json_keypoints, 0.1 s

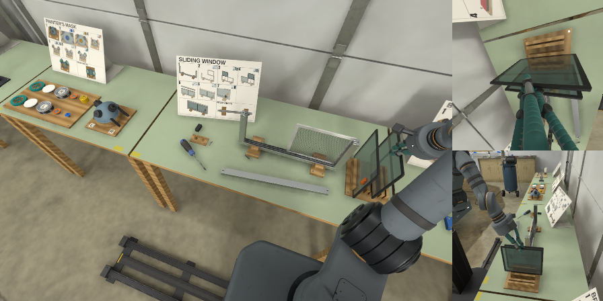R 641 -229 234, 46 -2 -89, -77 -52 -38, 10. Base. Camera 8 193 880, 54 20 -82, 34 -94 0
{"arm": {"points": [585.6, -226.6, 341.1, 652.2, -220.8, 240.3, 629.0, -236.4, 228.6]}, "base": [0.0, 0.0, 0.000]}

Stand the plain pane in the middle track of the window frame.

{"arm": {"points": [585.1, -226.9, 391.8, 648.2, -223.4, 289.4, 633.0, -233.7, 281.6]}, "base": [0.0, -0.1, 0.000]}
